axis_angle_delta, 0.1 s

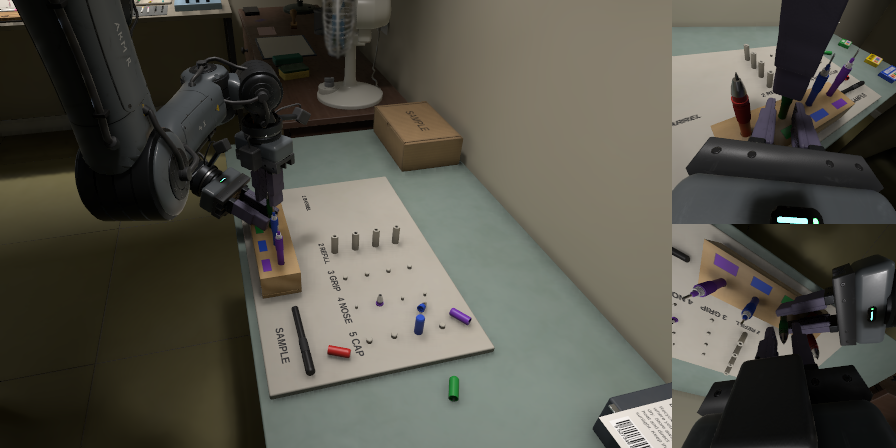R 209 38 912, 0 0 -100, -69 73 0, 24. L 202 43 859, 76 -55 -34, -59 -81 0, 25. Base. Camera 176 -724 1409, 17 78 -60, 98 -20 0

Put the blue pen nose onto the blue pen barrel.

right position: 0.0 0.0 0.2; rotation: 0.01 0.00 1.00 1.0
left position: -0.1 0.1 0.1; rotation: 0.19 -0.01 0.98 0.2
base: 0.0 0.0 0.0
